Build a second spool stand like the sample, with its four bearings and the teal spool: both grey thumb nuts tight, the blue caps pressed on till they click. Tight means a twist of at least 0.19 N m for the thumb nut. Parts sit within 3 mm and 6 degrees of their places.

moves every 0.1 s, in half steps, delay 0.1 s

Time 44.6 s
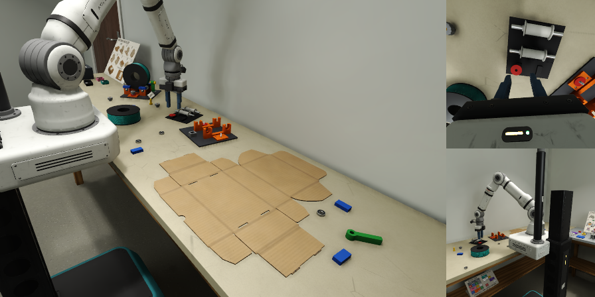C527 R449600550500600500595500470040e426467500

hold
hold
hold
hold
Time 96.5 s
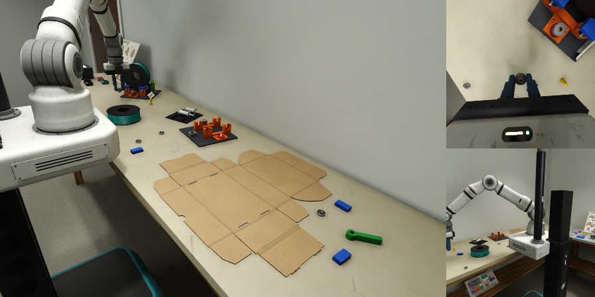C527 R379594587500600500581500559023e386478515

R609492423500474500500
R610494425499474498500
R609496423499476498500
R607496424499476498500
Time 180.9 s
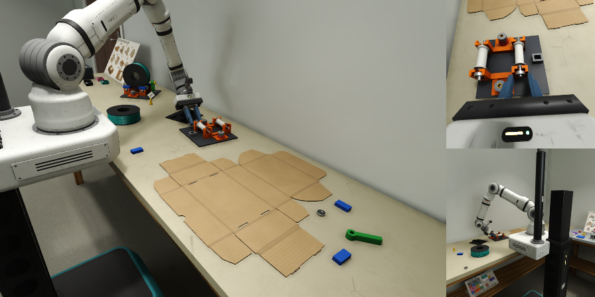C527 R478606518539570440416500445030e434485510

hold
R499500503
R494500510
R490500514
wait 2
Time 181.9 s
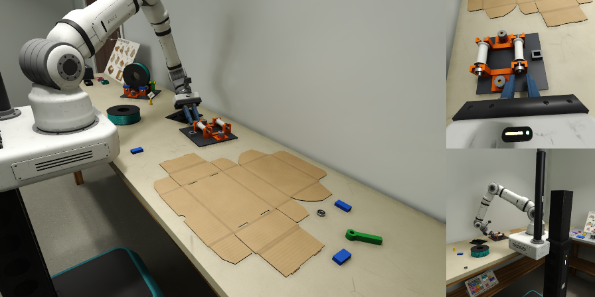C527 R477606520539570440416500445013e432485511

hold
R503498496
R503498494
R505500493
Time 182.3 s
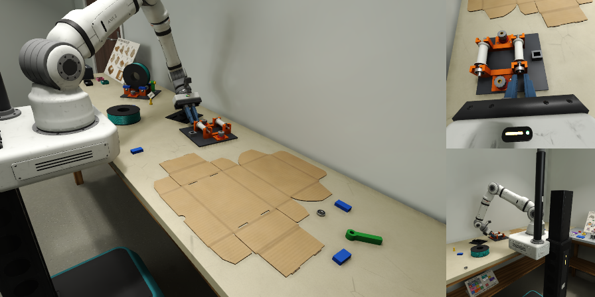C527 R477606520539570440416500445012e433485511

R505500493
R505500493
R505500493
R504500495
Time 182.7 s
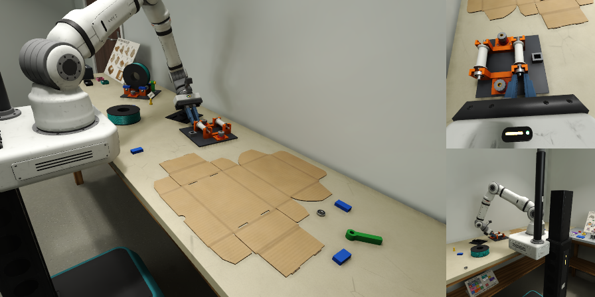C527 R478606518539570440416500445012e434485511

hold
hold
R492492511
R484484522500500500522
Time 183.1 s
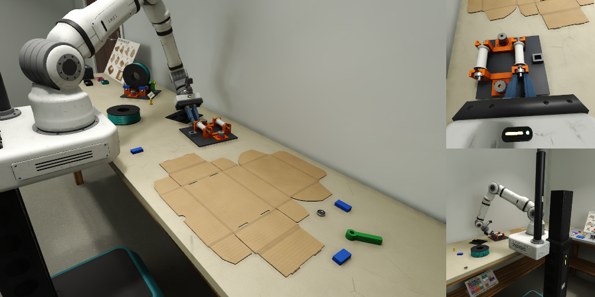C527 R479606518539570440416500445012e434485510

R479468525499498503500
R476456519498498505500
R456456516497494515500
R430464516495490530500
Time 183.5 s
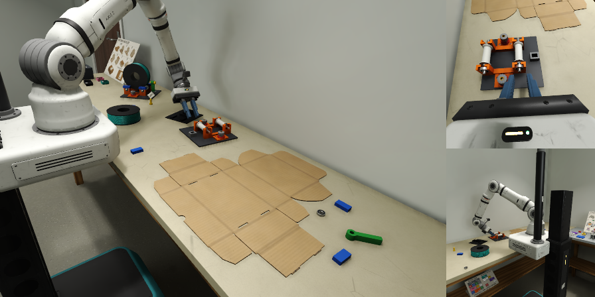C527 R472598523537571440418495443034e429480510

R400472520493486542500
R381478526495482550500
R370488527496480556500
R366494529498478557500
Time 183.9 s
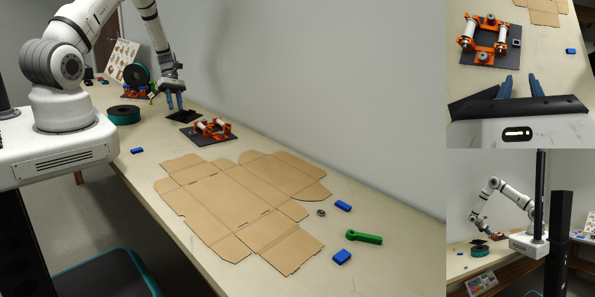C527 R453593527522577441429472436034e422475509

R366498529501478558500
R365500527503476557500
R365500527507476557500
R365502527510476558500
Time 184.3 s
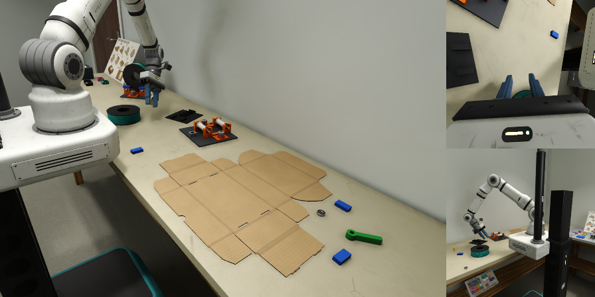C527 R422593534498583444461447424034e411472510

R366502529513476556500
R365502530515476555500
R365500530519476553500
R365502527521476554500
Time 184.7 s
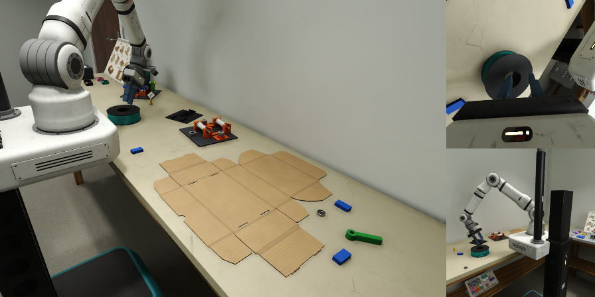C527 R398593539478583449492446416034e405472511

R365502527525478552500
R366504529527478551500
R366508529529478551500
R368512528532478549500
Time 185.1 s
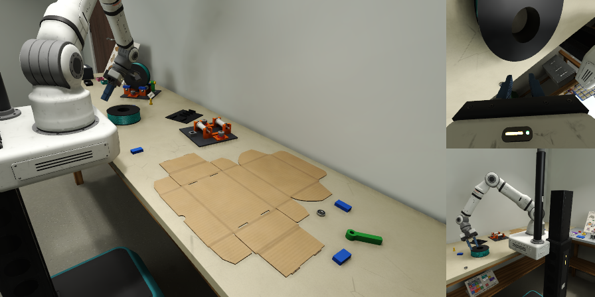C527 R371594545457580457523464410034e396473512

R376518526532482544500
R390524523531484538500
R420530519524490528500
R447530512516494519500
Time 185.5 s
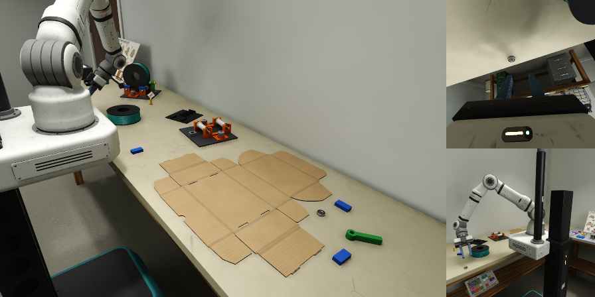C527 R347598550440573467542493410034e388478515

R476520506
hold
hold
hold
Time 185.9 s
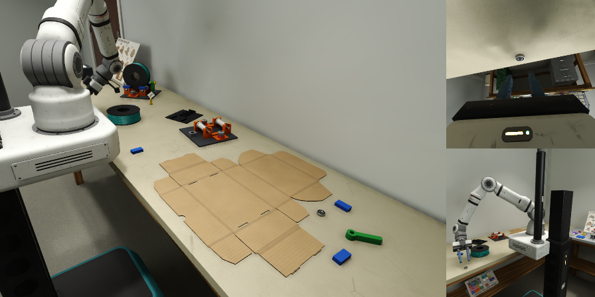C527 R342601551437571469544500410034e385482517

hold
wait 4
R499520498
R501540497
R501548497
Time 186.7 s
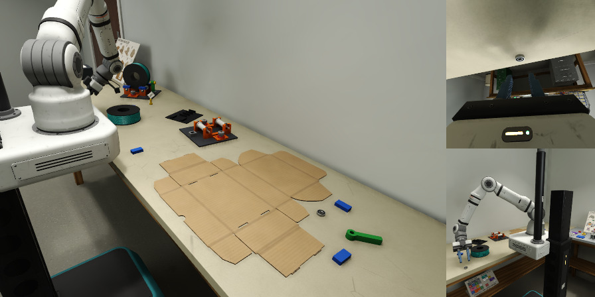C527 R343602551437571469544500410034e385483518

R502540499
R500524500
hold
hold
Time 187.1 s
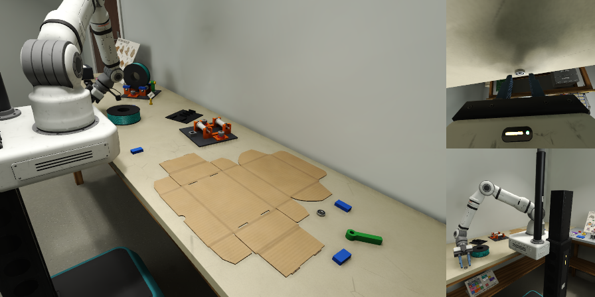C527 R343610551437571469544500410034e385489521

hold
hold
R500504500
R500508500
R500508500
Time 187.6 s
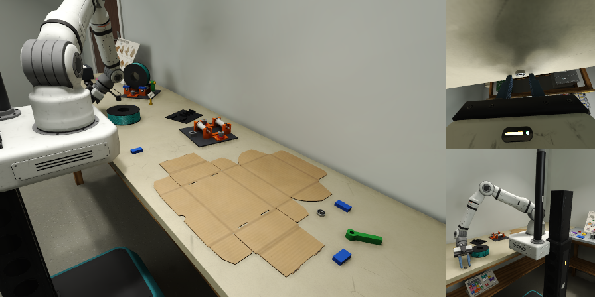C527 R343611551437571469544500410034e385489521

R500508500
R500508500
R500500500
hold
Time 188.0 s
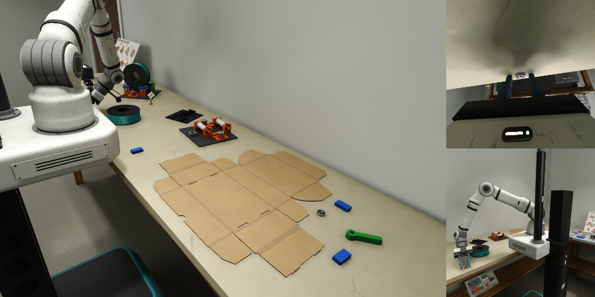C527 R343612551436571469544500410034e385490522

hold
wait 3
R499496498
R499494498500500500465
hold
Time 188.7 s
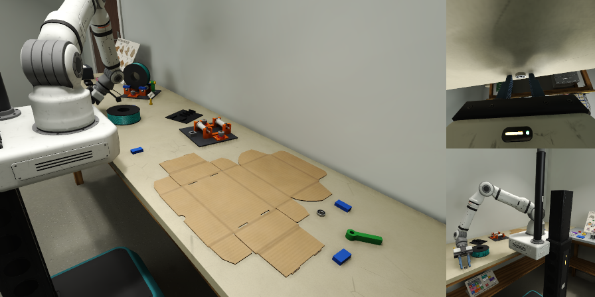C527 R343611551437571469544500410034e384490521

hold
hold
hold
hold
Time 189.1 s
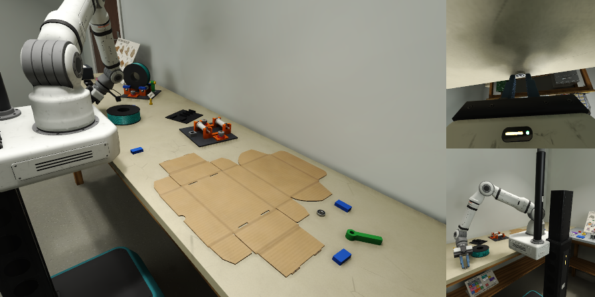C527 R343611551437571469544500410021e384490521

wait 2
R502478499
R504456500501498502500
R516444496505498502500
R532448492513496502500
